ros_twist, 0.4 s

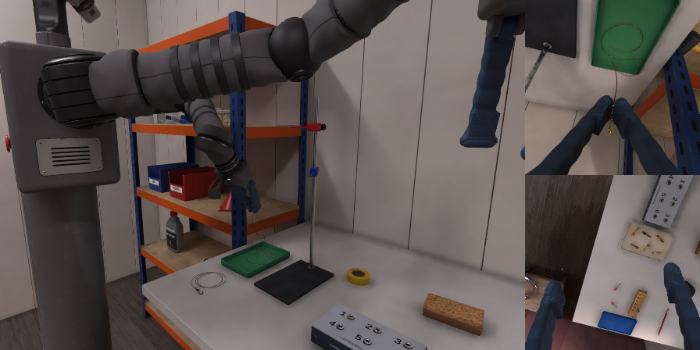R 300 -770 420, 0 0 -100, 82 57 0, 124. L 458 -158 186, 58 13 -81, -21 98 0, 2. Camera -47 -851 438, 60 78 -18, 79 -61 0

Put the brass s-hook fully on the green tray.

right_twist: {linear: {x: 0.000, y: 0.000, z: 0.000}, angular: {x: 0.00, y: 0.00, z: 0.00}}
right_gripper: {position: 0.124}
left_twist: {linear: {x: 0.005, y: 0.002, z: -0.175}, angular: {x: -0.06, y: 0.28, z: -0.01}}
left_gripper: {position: 0.000}
